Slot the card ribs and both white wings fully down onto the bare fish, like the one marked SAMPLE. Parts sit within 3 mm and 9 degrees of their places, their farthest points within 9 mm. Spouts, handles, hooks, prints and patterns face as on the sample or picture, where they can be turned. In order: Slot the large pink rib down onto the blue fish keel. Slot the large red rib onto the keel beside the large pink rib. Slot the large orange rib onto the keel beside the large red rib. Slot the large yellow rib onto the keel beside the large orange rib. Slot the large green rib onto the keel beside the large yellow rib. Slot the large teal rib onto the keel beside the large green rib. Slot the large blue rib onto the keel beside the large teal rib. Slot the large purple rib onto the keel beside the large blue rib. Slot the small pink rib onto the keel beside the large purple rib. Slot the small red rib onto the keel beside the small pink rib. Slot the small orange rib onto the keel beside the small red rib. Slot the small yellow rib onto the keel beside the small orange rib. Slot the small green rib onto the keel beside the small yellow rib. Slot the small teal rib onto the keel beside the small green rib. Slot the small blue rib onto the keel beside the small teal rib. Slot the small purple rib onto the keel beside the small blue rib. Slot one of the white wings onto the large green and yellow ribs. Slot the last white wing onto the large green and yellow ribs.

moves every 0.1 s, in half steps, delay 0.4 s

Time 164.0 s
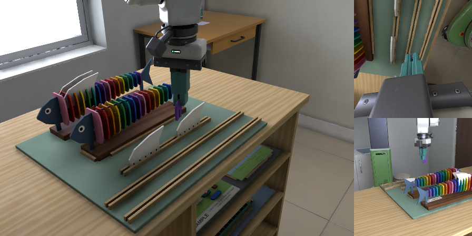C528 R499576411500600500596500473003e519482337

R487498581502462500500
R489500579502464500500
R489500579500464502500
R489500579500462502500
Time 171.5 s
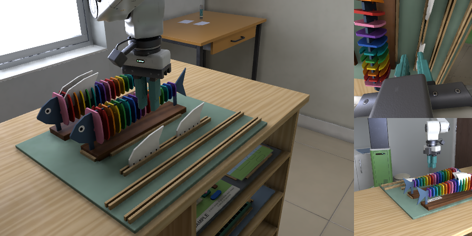C528 R481586419499600500591500458020e513491353

R497514490500512500500
R500504496500504500500
hold
hold
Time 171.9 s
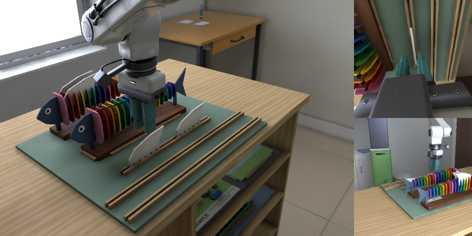C528 R479593409500600500578500437020e517495347

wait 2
Re508520497
Re519538490
Re523544490
hold
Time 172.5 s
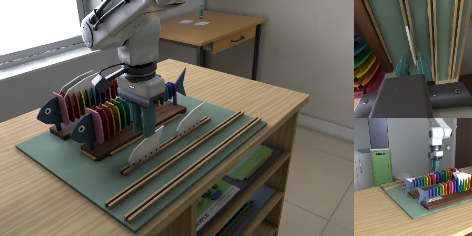C528 R479595408500600500576500435020e517496347

R500500500
hold
hold
R500512500
